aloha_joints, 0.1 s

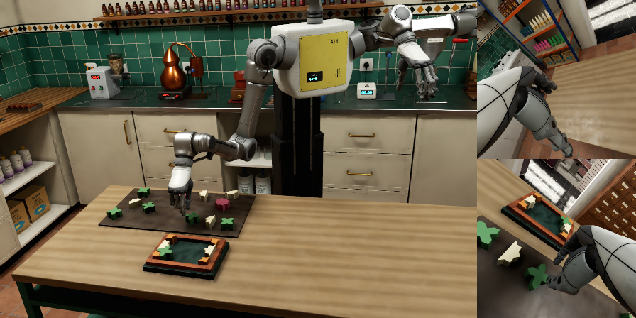R joints -4 13 49 113 18 -83 -8, 334 -664 905, 1 0 -100, 81 -58 1, 13, tips 15 30 134, 16 71 135, 7 47 80, -11 44 71. L joints 89 49 -67 131 64 -97 98, 564 46 1263, 0 0 -100, -100 0 0, 104, tips 9 10 133, 25 -112 135, 6 -113 135, -11 -113 131. Torso joints 857. Base. Camera 1588 -875 1631, -87 29 -40, 34 94 -7
[1.546, 0.861, -1.172, 2.292, 1.122, -1.687, 1.715, 1.00, 0.009, 0.010, 0.133, 0.025, -0.112, 0.135, 0.006, -0.113, 0.135, -0.011, -0.113, 0.131, -0.068, 0.227, 0.859, 1.973, 0.321, -1.442, -0.131, 0.12, 0.015, 0.030, 0.134, 0.016, 0.071, 0.135, 0.007, 0.047, 0.080, -0.011, 0.044, 0.071, 0.857, 0.000, 0.000, 0.000]

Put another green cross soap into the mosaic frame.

[1.546, 0.861, -1.172, 2.292, 1.121, -1.687, 1.715, 1.00, 0.009, 0.010, 0.133, 0.025, -0.112, 0.135, 0.006, -0.113, 0.135, -0.011, -0.113, 0.131, -0.083, 0.214, 0.862, 1.976, 0.330, -1.437, -0.138, 0.12, 0.015, 0.031, 0.134, 0.016, 0.071, 0.135, 0.007, 0.047, 0.080, -0.011, 0.043, 0.070, 0.857, 0.000, 0.000, 0.000]
